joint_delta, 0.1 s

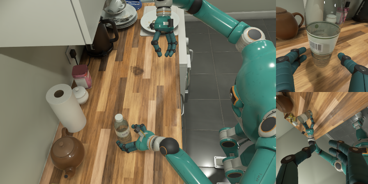R joints 120 65 -47 90 -53 86 20, 477 -51 306, 0 67 -74, -69 -54 -49, 33, tips 0 -24 143, 12 25 145, -12 25 145. L joints 63 74 -31 114 -125 42 -60, 636 197 62, 76 -44 -47, -50 -86 0, 83, tips 0 51 146, 12 -49 147, -12 -49 147. Torso joints 400. Camera 457 700 983, 13 -62 -77, -99 -8 -10

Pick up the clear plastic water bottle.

R539519436497537477750499t500493503i500505502m500505502 L513474487477486503494495t500494500i500503500m500503500
